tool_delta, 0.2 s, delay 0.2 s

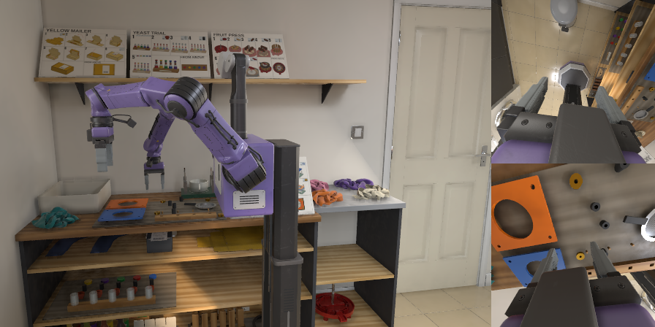R -456 438 1808, 0 100 0, 98 0 18, 65. L -447 209 1159, 0 100 0, -18 0 98, 94. Base. Camera 1417, 0 17 98, 100 0 0

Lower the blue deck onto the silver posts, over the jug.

R411441529501500501507 B500500500
